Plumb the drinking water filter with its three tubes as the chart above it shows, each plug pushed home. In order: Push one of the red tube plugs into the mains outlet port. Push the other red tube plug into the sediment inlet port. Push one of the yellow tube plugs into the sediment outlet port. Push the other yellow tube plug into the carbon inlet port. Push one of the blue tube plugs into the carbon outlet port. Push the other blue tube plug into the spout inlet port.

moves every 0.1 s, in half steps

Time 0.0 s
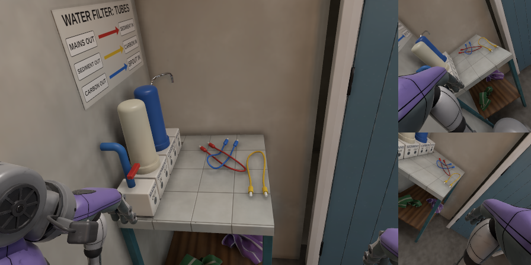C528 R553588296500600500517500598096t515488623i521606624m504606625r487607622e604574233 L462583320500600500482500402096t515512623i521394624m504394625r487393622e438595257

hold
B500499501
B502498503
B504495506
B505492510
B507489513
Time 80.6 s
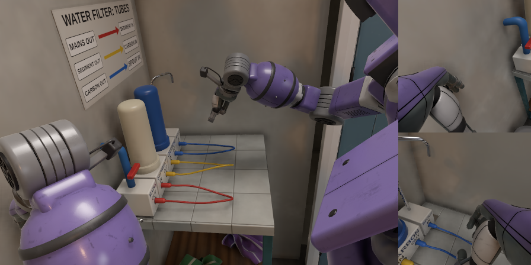C528 R503595448458591495515512598027t517518607i517576608m506543574r490541566e588582424 L439583327500600500584500446096t515512623i521394624m504394625r487393622e487595281

done
